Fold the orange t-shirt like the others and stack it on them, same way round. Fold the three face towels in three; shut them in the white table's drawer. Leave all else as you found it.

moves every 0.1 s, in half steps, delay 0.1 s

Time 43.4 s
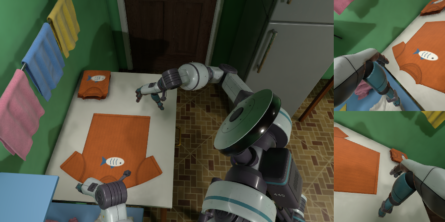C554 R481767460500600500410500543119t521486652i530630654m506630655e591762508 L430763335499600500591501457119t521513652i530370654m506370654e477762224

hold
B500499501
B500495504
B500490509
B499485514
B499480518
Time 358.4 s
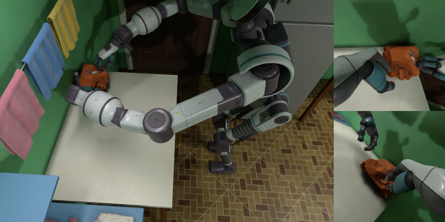C554 R410778538480597489414477454003t523561651i530582654m506586654e533714624 L403765483554558560582448477037t521470653i530413655m506413655e495711387

L510490508505524526500
L511488510507524525500
L511490510505524526500e504504493
L511490510505524526500e502502493
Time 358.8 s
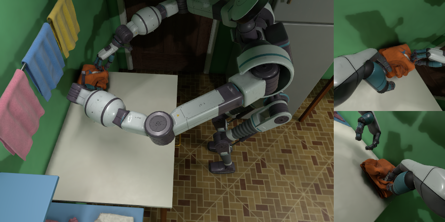C554 R410778538480597489414477454003t523561651i530582654m506586654e533714624 L405763485553567553585465460037t521470653i530413655m506413655e496713385

L511490511505526526500
L510492514504526524500
L509492516504526524500
L508494514505526526500
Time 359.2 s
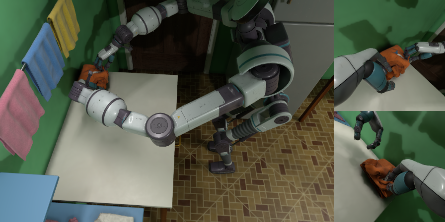C554 R410778538480597489414477454003t523561651i530582654m506586654e533714624 L407762487548575545581482444037t521470653i530413655m506413655e496714385

L507494512503526526500
L506494513502524524500
L504496515502524524500
L504500515500526525500
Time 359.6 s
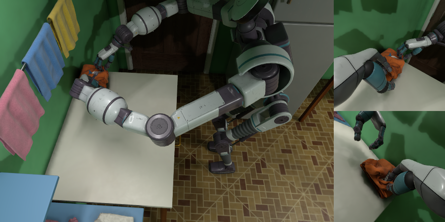C554 R410778538480597489414477454003t523561651i530582654m506586654e533714624 L408761490541583538571497429037t521470653i530413655m506413655e496717386

L502498516500528525500e494500516
L503498518500528523500e494496516
L503498518498526523500
L505500517498526523500
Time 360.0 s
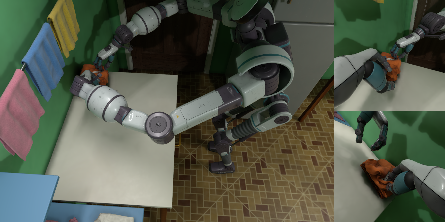C554 R410778538480597489414477454003t523561651i530582654m506586654e533714624 L408761493533589531555509417037t521470653i530413655m506413655e495717390

L505498517498526525500
L503500520498526525500
L504500522498528523500
L502500522498528523500
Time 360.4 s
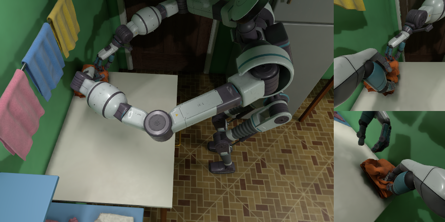C554 R410778538480597489414477454003t523561651i530582654m506586654e533714624 L408761496521595524535516408037t521470653i530413655m506413655e494717393

L502500524500526523500
L505502526500526523500
L503508526500524523500e495500520
L501512527501522520500
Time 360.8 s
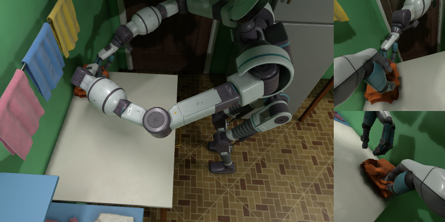C554 R410778538480597489414477454003t523561651i530582654m506586654e533714624 L409761501509597521514519403037t521470653i530413655m506413655e493718397

L500516523502516514500
L502520516500510508500
L500512506501504504500
L499504502501502502500
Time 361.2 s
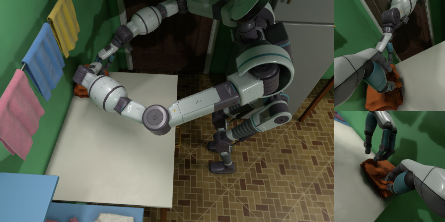C554 R410778538480597489414477454003t523561651i530582654m506586654e533714624 L409765505502598521502521402037t521470653i530413655m506413655e493720401

L500500500
hold
hold
L500506500
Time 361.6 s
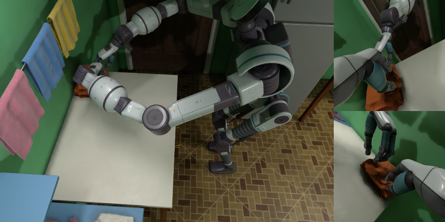C554 R410778538480597489414477454003t523561651i530582654m506586654e533714624 L408765505501598521501521402037t521470653i530413655m506413655e493720401

L500510500
L501516502
L501518502
L502522501
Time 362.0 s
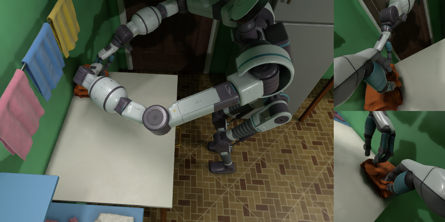C554 R410778538480597489414477454003t523561651i530582654m506586654e533714624 L408767506501598521501521402037t521470653i530413655m506413655e493721401

L502520499
L500516500
L500512500
hold
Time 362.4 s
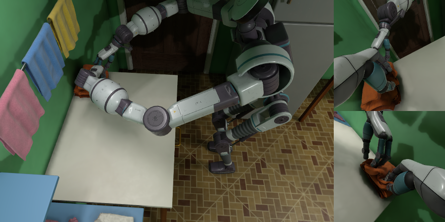C554 R410778538480597489414477454003t523561651i530582654m506586654e533714624 L409771506501598521501521402037t521470653i530413655m506413655e493723402

hold
L500500500
hold
Lt501497500i500503500m500502500
Lt501494500i500507500m500505500
Lm500505500
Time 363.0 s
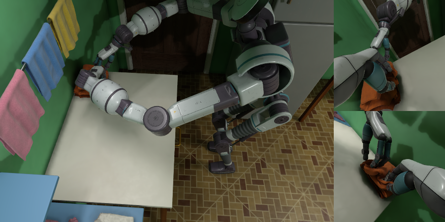C554 R410778538480597489414477454003t523561651i530582654m506586654e533714624 L409772506501598521501521402034t521469653i530414655m506414655e494724402

Lt500495500i500507500m500505500
Lt500496500i500507500m500505500
Lt500496500i500507500m500505500
Lt500495500i500507500m500505500
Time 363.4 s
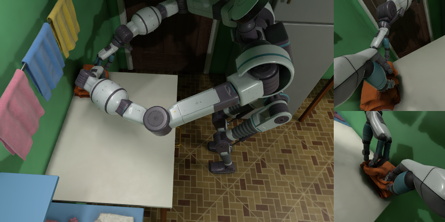C554 R410778538480597489414477454003t523561651i530582654m506586654e533714624 L409772506501598521501521402020t522463653i530424655m506421655e494724402

Lt500495500i500507500m500505500
Lt500495500i500507499m500505500
Lt500495500i500508499m500506500
Lt499495500i500507500m500506500
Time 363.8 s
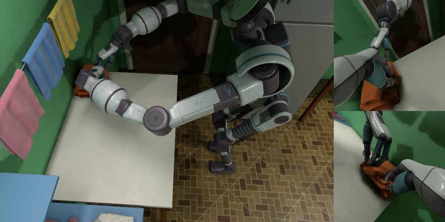C554 R410778538480597489414477454003t523561651i530582654m506586654e533714624 L409772506501598521501521402009t522458653i530431655m506426655e494724402

Lt499495500i500505500m500506500
Lt500495500i500504500m500506500
Lt500494499i500503499m500506499
Lt500493499m500506499
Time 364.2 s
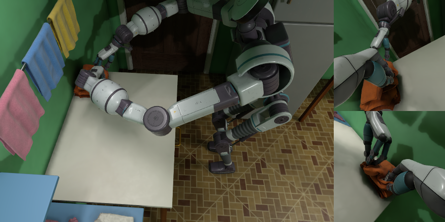C554 R410778538480597489414477454003t523561651i530582654m506586654e533714624 L409772506501598521501521402000t521453654i530437655m506434655e494724402

Lt500493499
Lt500495500i500502500m499500500
Lt501487496i499509497m500504498
Lt503477491i498517493m501508496
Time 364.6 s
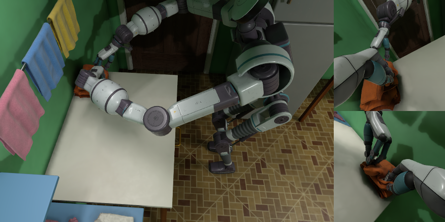C554 R410778538480597489414477454003t523561651i530582654m506586654e533714624 L409772506501598521501521402000t521451654i530436655m506437655e494724402

Lt504470487i498521491m501510495
Lm501510495
hold
hold
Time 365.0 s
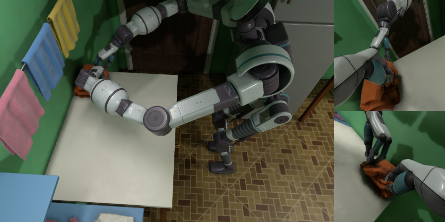C554 R410778538480597489414477454003t523561651i530582654m506586654e533714624 L409772506501598521501521402000t521448653i531438655m506442653e494724402

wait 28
L499498496504500499500
L497498488508500498500
L495498481512500499500
L494498477516500498500
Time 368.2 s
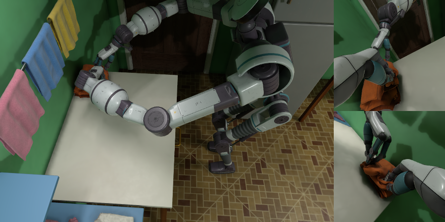C554 R410778538480597489414477454003t523561651i530582654m506586654e533714624 L409771505502597523501523403000t521448653i532438655m506442653e494725401

L493496473518500499500e511518480
L492498469520500499500
L492500469522500498500
R500500500 L492502471522500498500
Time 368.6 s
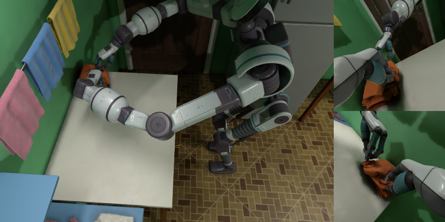C554 R410778538480597489414477454003t523561651i530582654m506586654e533714624 L407770500503593535501535406000t521448653i532438655m506442653e497729397

L494506470522500498500
L494506470524500498500t500501500i498498500m500494502
L493510473522500498500
L493512475520500497500
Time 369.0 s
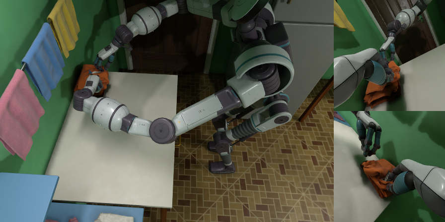C554 R410778538480597489414477454003t523561651i530582654m506586654e533714624 L406771494504586551502551414000t521448653i531437655m506441653e500735396

L495510481516500498500t501497499i500502499
L496508486512500499500t501495499i500503499
Lt501497499i500502499
Lt501498499i500501499
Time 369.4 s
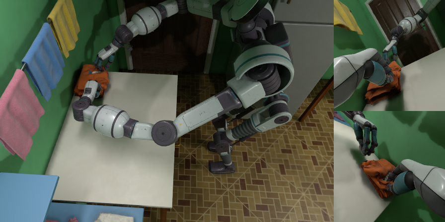C554 R410778538480597489414477454003t523561651i530582654m506586654e533714624 L405772490505579561502561421000t521449653i530435655m506436655e502740397

Lt501499499
Lt501498499i500502499
Lt501497499i500503499m500501499
Lt501496499
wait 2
L502496501497496497500t501503500i500497500m500494501
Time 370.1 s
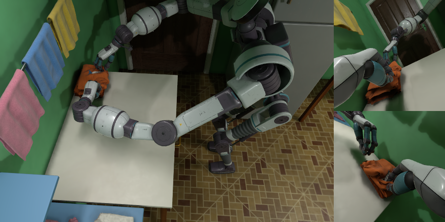C554 R410778538480597489414477454003t523561651i530582654m506586654e533714624 L405772490505579561503561421000t521449653i531435655m506437654e502740397

L507490502494490493500t500515501i500490500m500485502e506492469
L511484503491484488500t501519501i501479501m500481501
L514480505488480487500t500520500i499481500m500488499
L515480508488476485500m500489499
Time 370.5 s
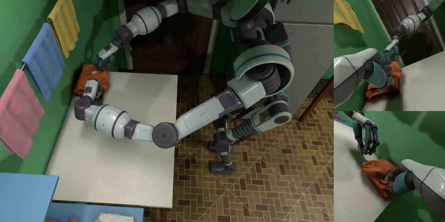C554 R410778538480597489414477454003t523561651i530582654m506586654e533714624 L406771491505581558511557419016t521460654i531425655m506423655e503739392

Rt502519491 L515478510485472483500
L514480513485472483500t500502500i500498500
L512482515486472485500
L510486516488472487500
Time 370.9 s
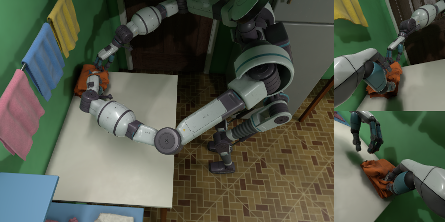C554 R410778538480597489414477454002t523561651i530582654m506586654e533714624 L409766493505587549535544418040t521472653i530412655m506412654e505732380

L509488516486470487500e495448466
L509490518486470487500e489440474
L507488519486470487500e487436481
L508490521489470489500e485438490
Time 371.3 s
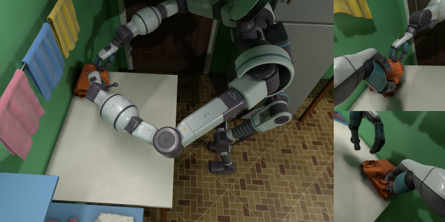C554 R410778538480597489414477454002t523561651i530582654m506586654e533714624 L411764496504591542554534423040t521472653i530412655m506412654e504724376

L506492523487470489500e483438498
L507492525487470489500
L508492529487468489500
L506496530485468490500
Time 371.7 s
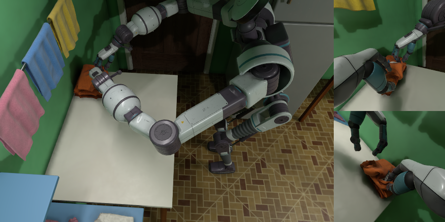C554 R410778538480597489414477454002t523561651i530582654m506586654e533714624 L412763501504594534574520436040t521472653i530412655m506412654e499709376

L504496530483468492500
L504498532484468494500
L502504532484468494500
L503512534484472494500e476484550
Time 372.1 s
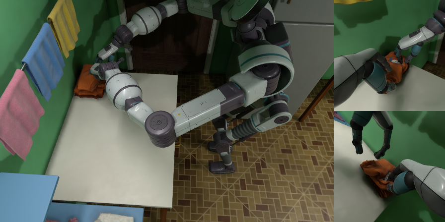C554 R410778538480597489414477454002t523561651i530582654m506586654e533714624 L413762506503597525587510451040t521472653i530412655m506412654e496705381

L502522532484474496500
L503522526487478497500
L501516520489484499500
L501508510494492500500
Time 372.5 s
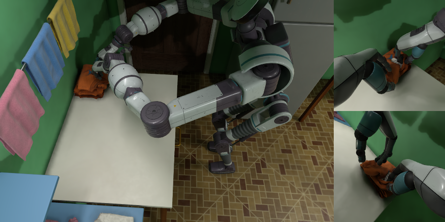C554 R410778538480597489414477454002t523561651i530582654m506586654e533714624 L413766512502599516595503469040t521472653i530412655m506412654e491704393

hold
hold
hold
L501502502
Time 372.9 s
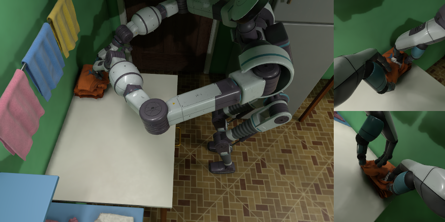C554 R410778538480597489414477454002t523561651i530582654m506586654e533714624 L414767513502599514596502471040t521472653i530412655m506412654e491704394

L501504502
L500508500
L500510500
L500512500
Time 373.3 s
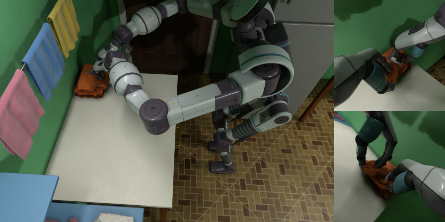C554 R410778538480597489414477454002t523561651i530582654m506586654e533714624 L414768513502599514596502471040t521472653i530412655m506412654e491705395

L501512502
L501512502
L501512502
L500512500500498500500
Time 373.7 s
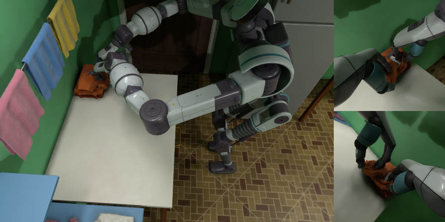C554 R410778538480597489414477454002t523561651i530582654m506586654e533714624 L414770513502599514596502471040t521472653i530412655m506412654e491706395

L500512500
L500512500
L500512500
L500512500501500502500
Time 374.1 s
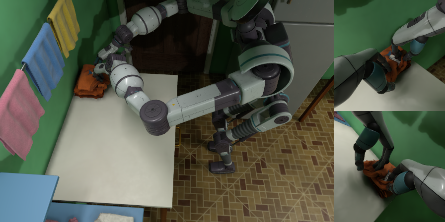C554 R410778538480597489414477454002t523561651i530582654m506586654e533714624 L414773513502599514596502472040t521472653i530412655m506412654e491708395

L501512502
L501512502
L501510502
L500510500
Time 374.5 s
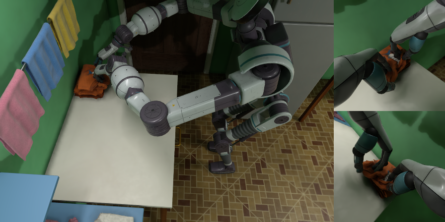C554 R410778538480597489414477454002t523561651i530582654m506586654e533714624 L414775514501599514596503472040t521472653i530412655m506412654e491709395

hold
hold
L500500500m499499500
hold
hold
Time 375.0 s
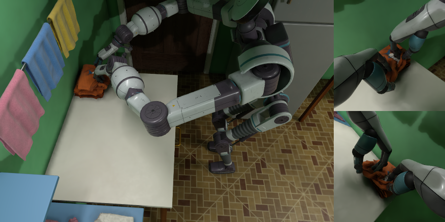C554 R410778538480597489414477454002t523561651i530582654m506586654e533714624 L414776514501599514596503472040t521472653i530412655m506412654e491710396

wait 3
Lt500497500i500502500m501501501
Lt500494500i500505500m501504500
Li500505500m500505500
Lt500495500i500506500m500505500
Lt500496500i500506500m500505500
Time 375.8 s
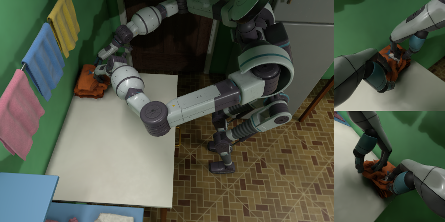C554 R410778538480597489414477454002t523561651i530582654m506586654e533714624 L413776513501599514596503472031t521467653i530416655m506416654e491710396

Lt500496500i500506500m500505500
Lt500496500i500506500m500505500
Lt500496500i500506500m500505500
Lt500496500i500506500m500505500
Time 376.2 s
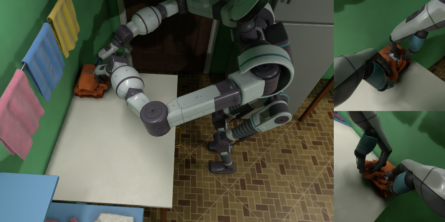C554 R410778538480597489414477454002t523561651i530582654m506586654e533714624 L414776514501599514596503472021t521463653i530422655m506421655e491710396

Lt500495500i500507500m500505500
Lt500495500i500507500m500505500
Lt500495500i500507500m500505500
Lt500495500i500507500m500506500
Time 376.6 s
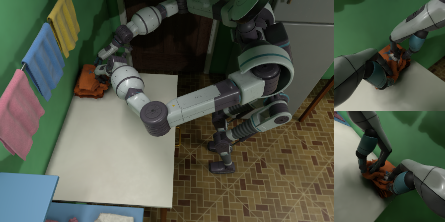C554 R410778538480597489414477454002t523561651i530582654m506586654e533714624 L414776514501599514596503472007t522457653i530431655m506428655e491710396

Lt500495500i500507499m500506500
Lt500495500i500506499m500506500
Lt500494499m500506499
Lt500492499m500506499
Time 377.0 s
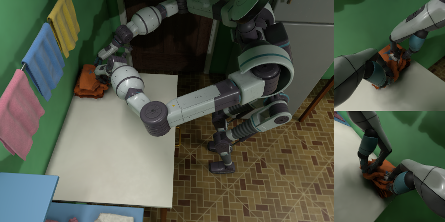C554 R410778538480597489414477454002t523561651i530582654m506586654e533714624 L414776514501599514596503472000t521454654i530436655m506434655e491710396

Lt501489497i499507498m500503499
Lt502479493i499513495m500505497
Lt504470488i499519492m501508495
Lt504471488i499518492m501509495
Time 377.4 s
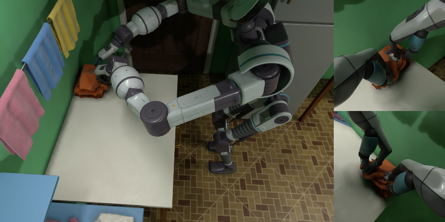C554 R410778538480597489414477454002t523561651i530582654m506586654e533714624 L414776514501599514596503472000t520450653i530440654m505437654e491710396

L498500501
L496500501
L496500501
L496500499
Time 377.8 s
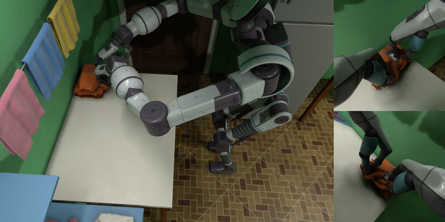C554 R410778538480597489414477454002t523561651i530582654m506586654e533714624 L413776514501599514596503472000t519450653i528439654m506437654e491710396

L496500499
L494500500
hold
L496502501
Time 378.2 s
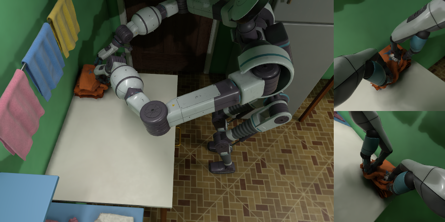C554 R410778538480597489414477454002t523561651i530582654m506586654e533714624 L412776514501599514596503472000t519450653i528439654m506437654e491710396

L496502501
L496500499
hold
L498500501
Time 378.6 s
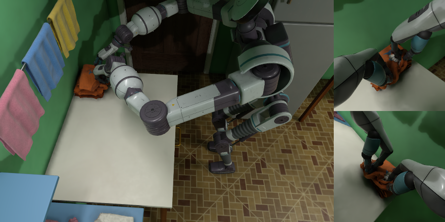C554 R410778538480597489414477454002t523561651i530582654m506586654e533714624 L411776514501599514596503472000t519450653i528439654m506438654e491710397

hold
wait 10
L499498496
L497494495
L495490491
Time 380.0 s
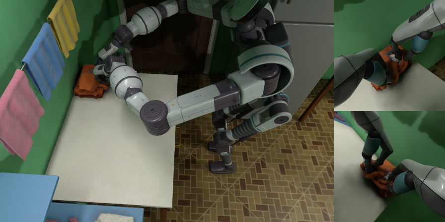C554 R410778538480597489414477454002t523561651i530582654m506586654e533714624 L411775513501599514596503472000t519450653i528439654m506437654e491709396

L497488488
L496488486
L496490485
L495492481
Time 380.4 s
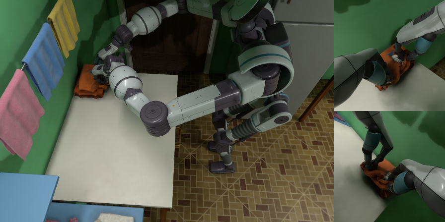C554 R410778538480597489414477454002t523561651i530582654m506586654e533714624 L410773510501599514596503472000t519450653i528439654m506438654e491708394

L496494478
L496494478
L496496478
L497498482e503490487
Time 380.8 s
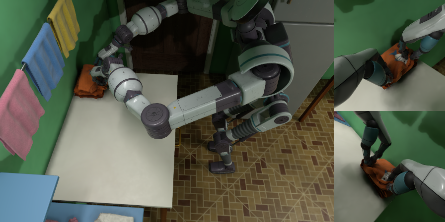C554 R410778538480597489414477454002t523561651i530582654m506586654e533714624 L410772506501599514596503472000t519450653i528439654m506438654e492708392

L498498484
L498498486
L499500488
hold
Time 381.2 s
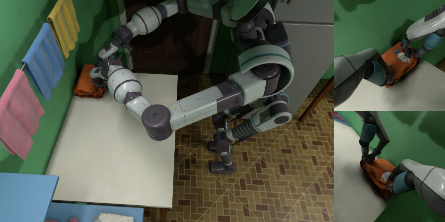C554 R410778538480597489414477454002t523561651i530582654m506586654e533714624 L409772503501599514596503472000t519450653i528439654m506438654e493707388

L499500498
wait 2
L499502498
L498504494
L497504490
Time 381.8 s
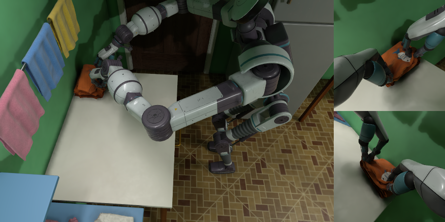C554 R410778538480597489414477454002t523561651i530582654m506586654e533714624 L409772502501599514596503472000t519450653i528439654m506438654e493707388

L497506488
L497506488
L497506488
L497504490
